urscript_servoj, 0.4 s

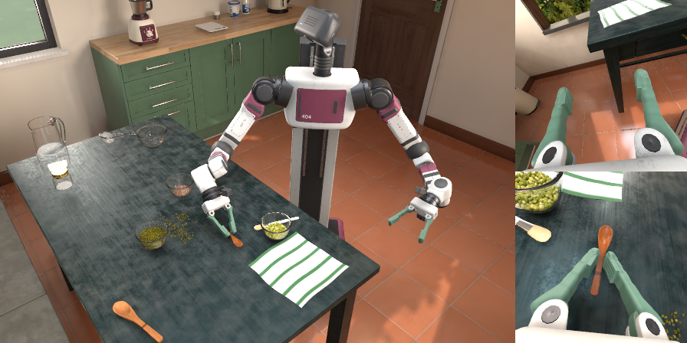R joints 15 35 100 62 -68 150, 533 -289 17, 57 51 -64, 66 -75 0, 8. L joints -2 39 78 -68 50 -87, 468 298 16, 69 -63 -36, -68 -73 0, 100. Torso joints 648. Camera 1538 -83 963, -82 -9 -57, -10 99 -1
servoj([0.2534, 0.6099, 1.7491, 1.0880, -1.1933, 2.6107]) # right
rq_move(235) # right
servoj([-0.0265, 0.6888, 1.3543, -1.1860, 0.8715, -1.5181]) # left
rq_move(0) # left
set_torso([0.648])

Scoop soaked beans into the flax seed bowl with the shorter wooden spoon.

servoj([0.2494, 0.6031, 1.7353, 1.0870, -1.1853, 2.5937]) # right
rq_move(242) # right
servoj([-0.0257, 0.6812, 1.3399, -1.1820, 0.8753, -1.5355]) # left
set_torso([0.675])
